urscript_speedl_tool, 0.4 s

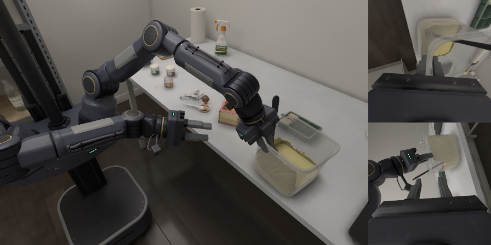R 54 469 480, 99 16 -2, -16 99 2, 40. L 238 499 445, 47 88 -6, 78 -39 49, 14. Camera 654, -2 66 75, 100 3 0

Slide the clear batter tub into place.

speedl(in_tool([0.000, 0.000, 0.000, 0.00, 0.00, 0.00]), a=5) # right
rq_move(162) # right
speedl(in_tool([-0.017, -0.016, -0.005, -0.07, 0.08, -0.21]), a=5) # left
rq_move(234) # left
